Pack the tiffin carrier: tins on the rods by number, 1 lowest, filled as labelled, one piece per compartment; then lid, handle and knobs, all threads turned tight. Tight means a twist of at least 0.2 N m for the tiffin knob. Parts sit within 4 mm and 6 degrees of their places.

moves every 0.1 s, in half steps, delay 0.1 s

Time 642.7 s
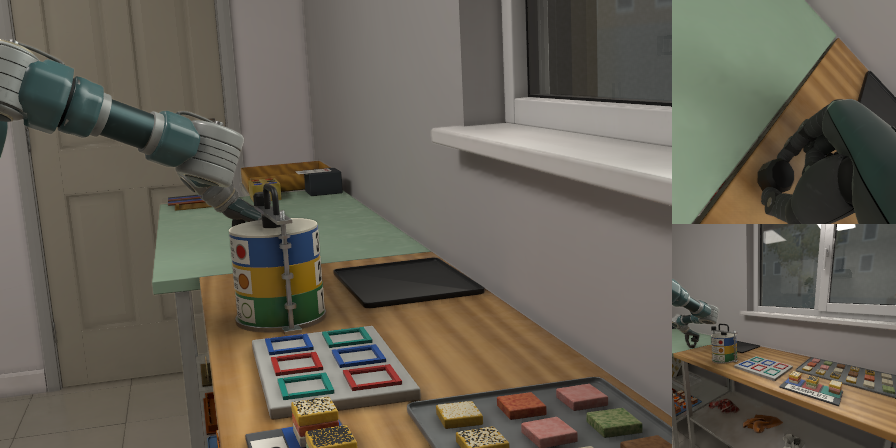C512 R452603696499600500593500536014t516527624i515567625m506544564r490542557l479540552e445540606

R503398480500496500500m500501499r499501499l500501499e531450480
R506396468500496500500e533452467
R508400452500494500500e533458454
R508408440498492501500e534460439
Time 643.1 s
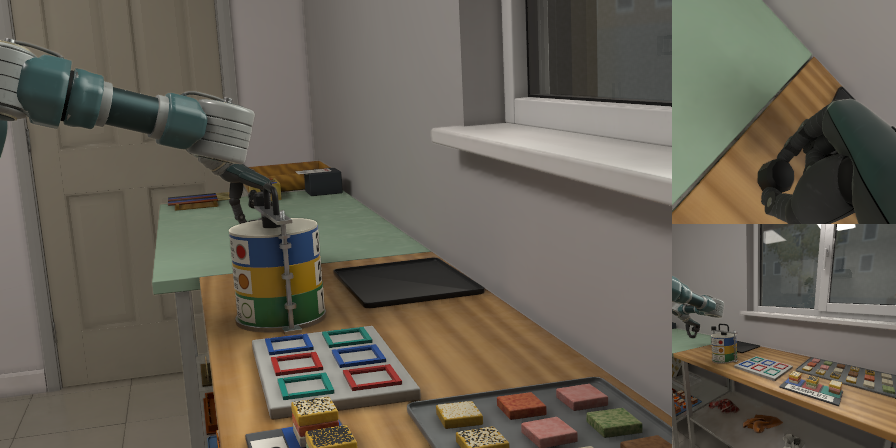C512 R453582691500600501592500539014t516527624i515567625m506545563r490542556l478541551e452531601

R512420428498490501500e533458427
R516428420500488500500
R519440410500488500500
R519448404498488501500
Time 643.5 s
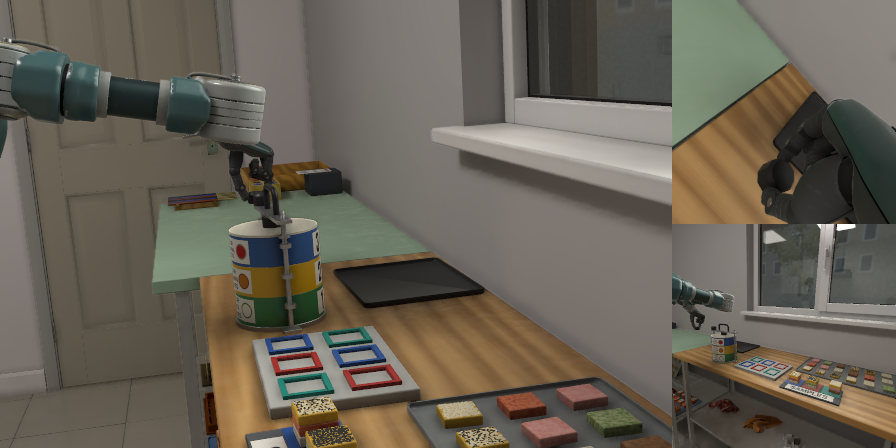C512 R458564672500600501588500547014t516527624i515567625m506545563r490542556l478541551e460521580

R518452402498486501500
R518454402500486500500
R518454402500486500500
R518456402498486501500
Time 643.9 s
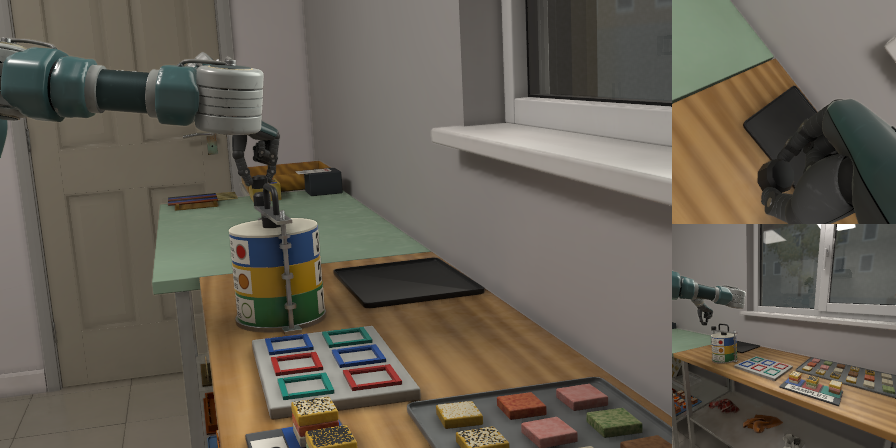C512 R462556654500600501584500554014t516527624i515567625m506545563r490542556l478541551e461516563

R520454402498486501500
R520454402500486500500
R518454402500486500500
R518456402500488500500
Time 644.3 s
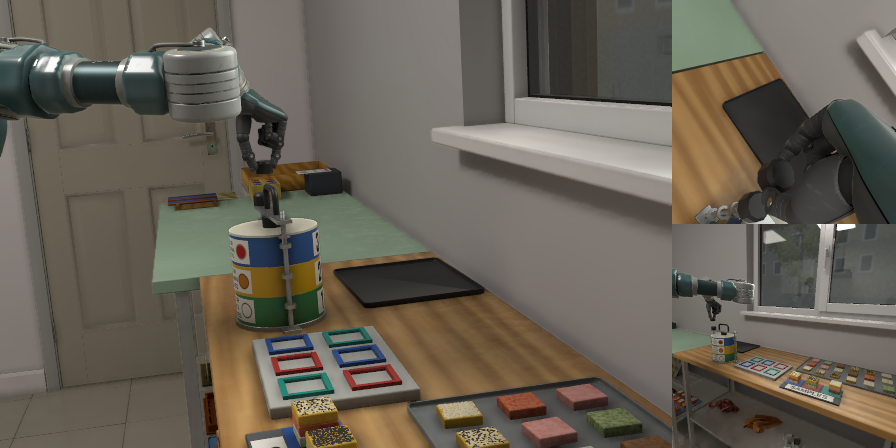C512 R466547633500600501578499563014t516527624i515567625m506545563r490542556l478541551e456510538

R520456402500488500500
R520454402498486501500
R520456402498486501500
R519464400500486500500e420480418
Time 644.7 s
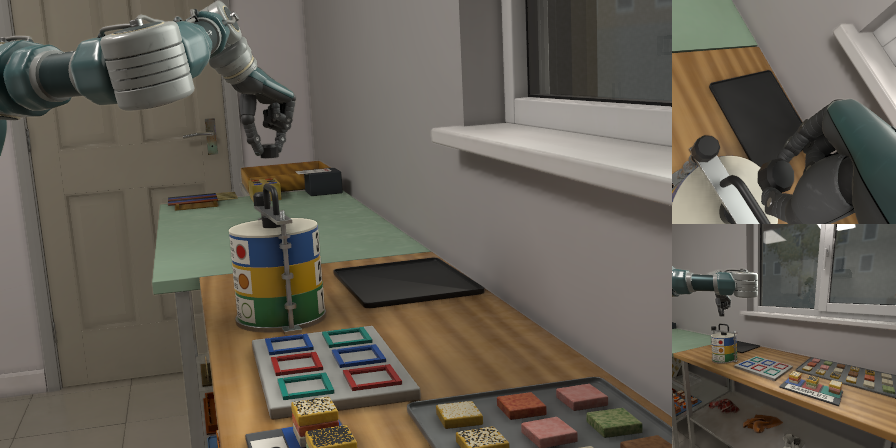C512 R471537612500600501571500570014t516527624i515567625m506545563r490542556l478541551e443503516

R519490400500486500500e416488424
R517518405500486500500
R513552430500490500500
R507574459500494500500
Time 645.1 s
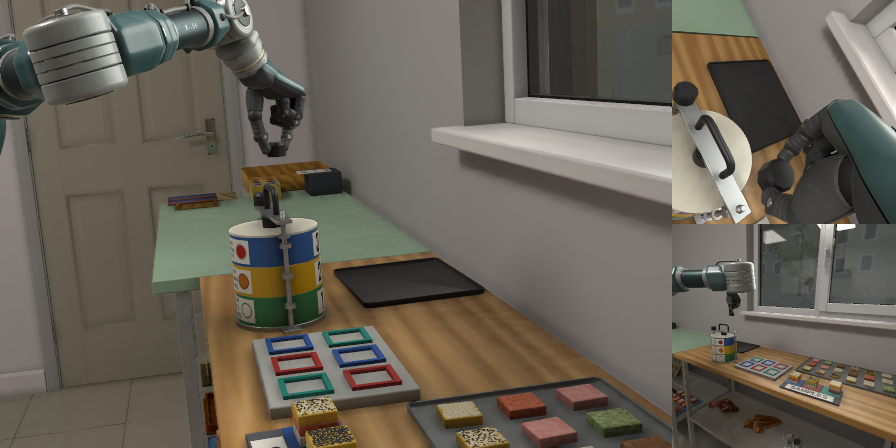C512 R476539591500600501564499577014t516527624i515567625m506545563r490542556l478541551e423499498

R503568484
R501548496
R498524501
hold
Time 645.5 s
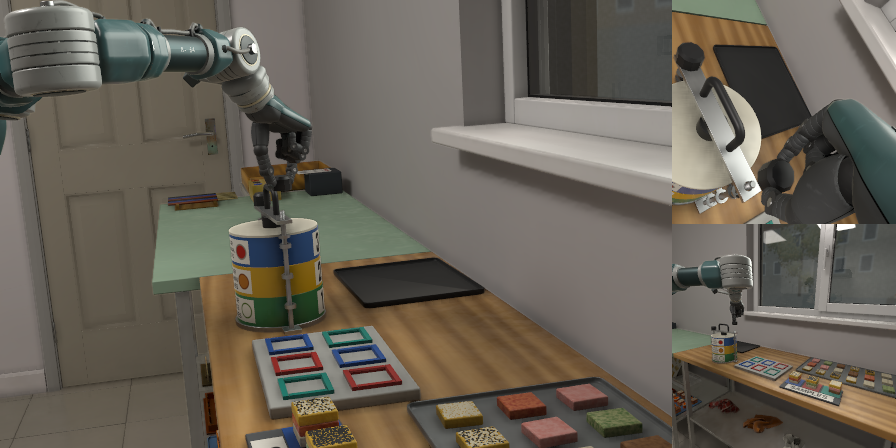C512 R477550588500600501563499578014t516527624i515567625m506545563r490542556l478541551e421498497

R496498501499500498500t499510498
hold
hold
R498500501
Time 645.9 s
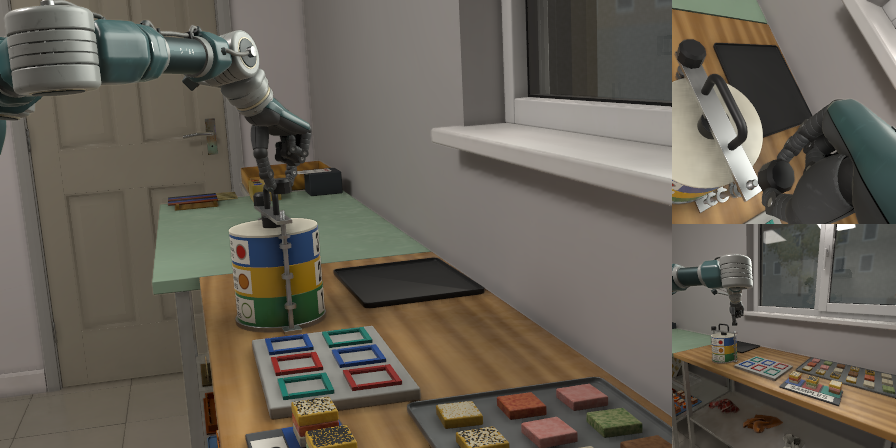C512 R477550588501600501563499578014t515527624i515567625m506545563r490542556l478541551e421497497

R498504501
R498508501
R496510501
R496512501t501511498
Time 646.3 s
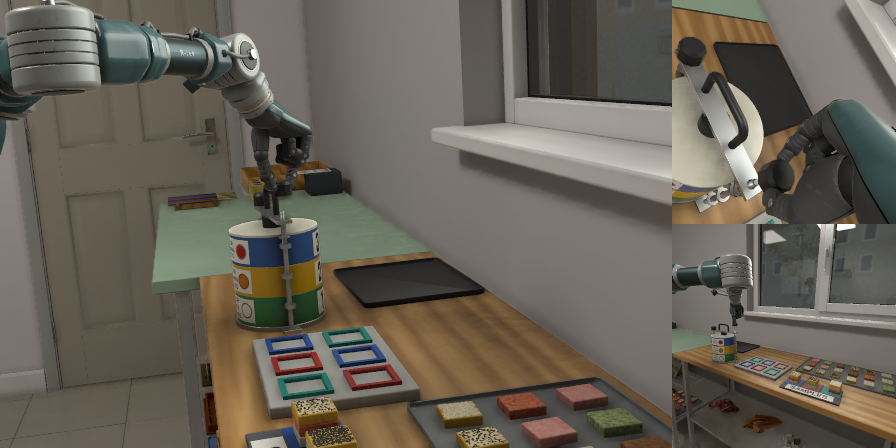C512 R477551588501600501563499578014t514527624i515567625m506545563r490542556l478541551e421497497

R494512502
R496510501
R496510501
R498510501
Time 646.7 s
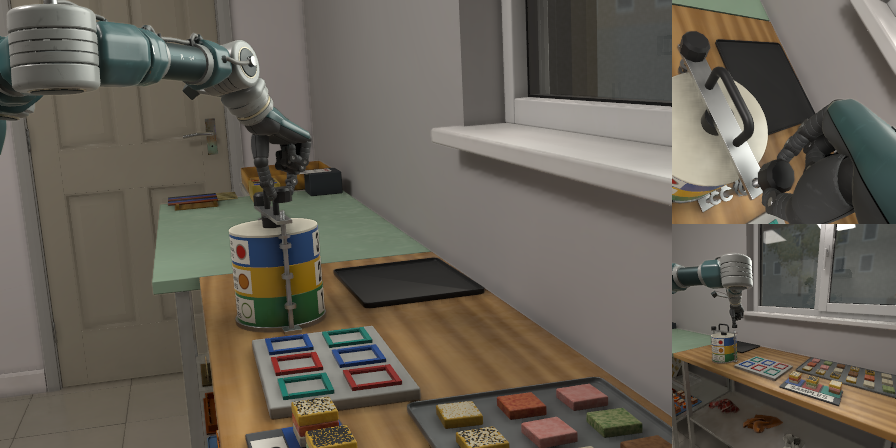C512 R477554588501600501563499578014t515527624i515567625m506545563r490542556l478541551e421497497

R497512503
R497512503
R496510501
R498510501
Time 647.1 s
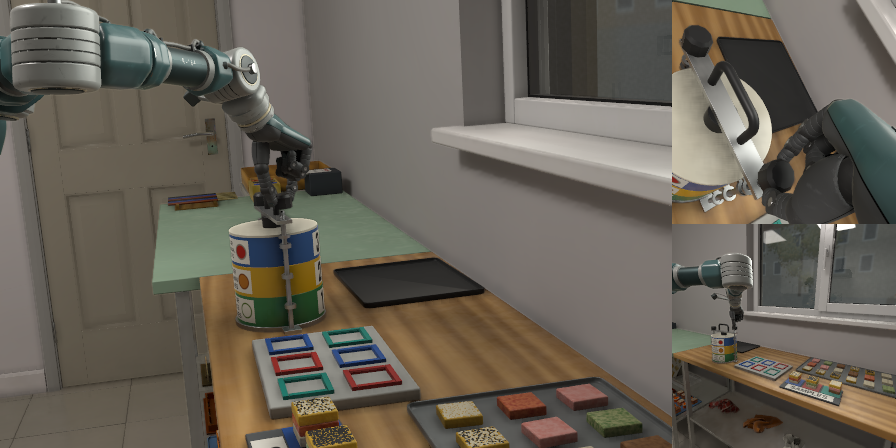C512 R477557589501600501563499578014t515527624i515567625m506545563r490542556l478541551e422497498

R496510501e499508498
R496510501
R498498501
R498498501
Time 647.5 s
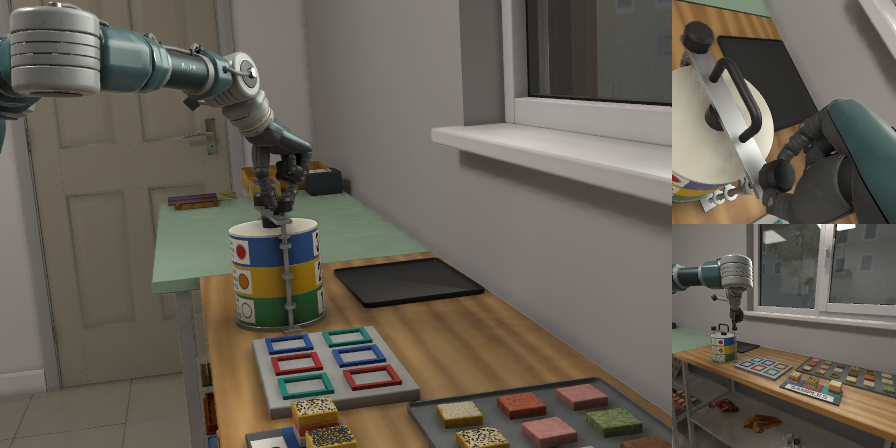C512 R477558588501600501563499578014t514527624i515567625m506545563r490542556l478541551e422498498

Rt502511497
hold
hold
hold
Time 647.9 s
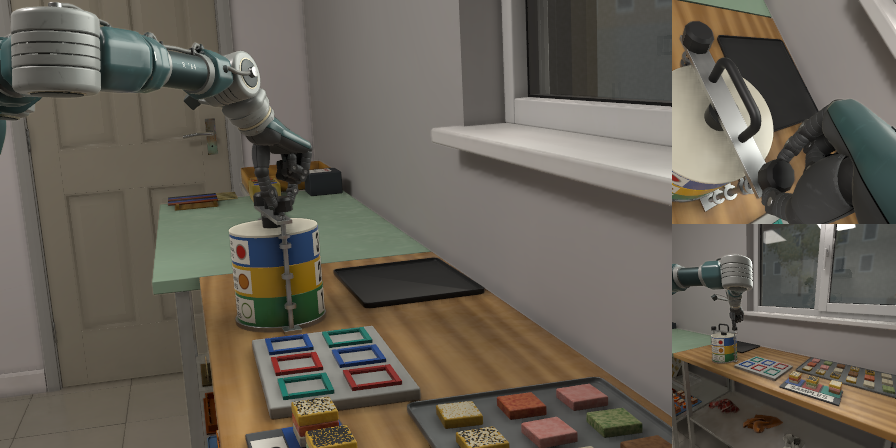C512 R477557588501600501563499578014t515527624i515567625m506545563r490542556l478541551e422498498

R497496503
R495492504500502500500
hold
hold
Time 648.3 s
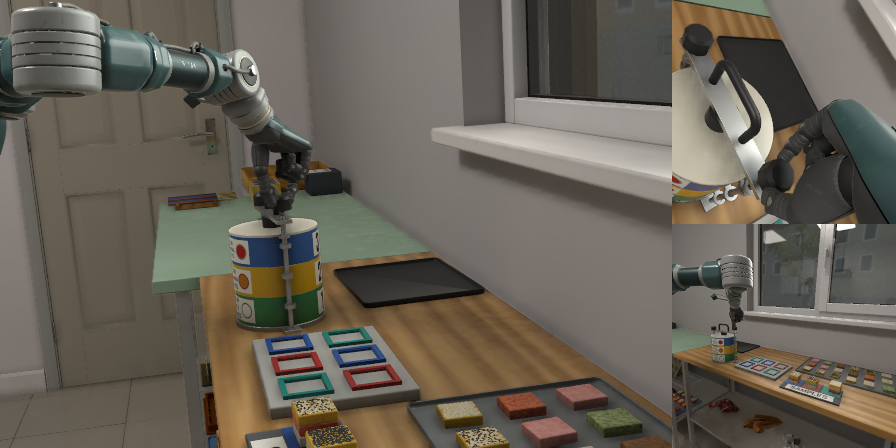C512 R476557589501600501564499577014t516527624i515567625m506545563r490542556l478541551e422498498

hold
R498502501
R500506500
hold
R501502502
